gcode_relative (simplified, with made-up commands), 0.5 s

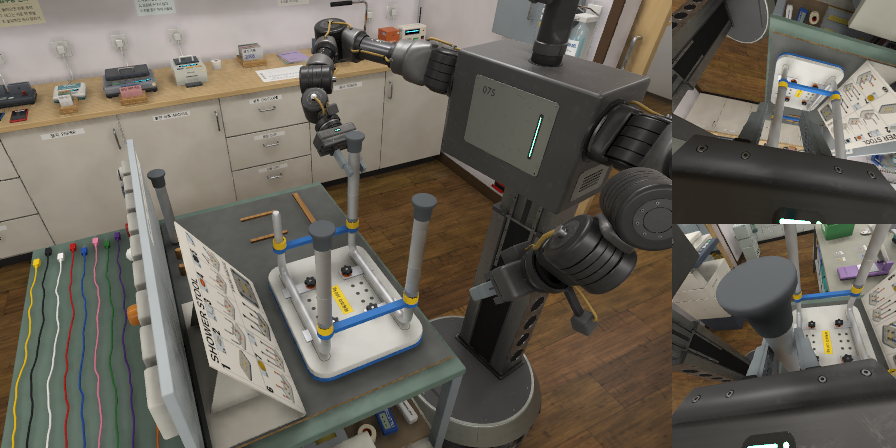R 385 -214 323, -1 87 -50, 100 2 1, 29. L 457 271 360, -9 -57 -82, 99 -16 0, 45. Base. Camera 937 553 876, -43 -67 -61, -84 54 -1

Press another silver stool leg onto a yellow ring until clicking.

T1 G91 G1 X-0.1 Y-0.2 Z13.8 A0.0 B0.0 C0.0 S0.0
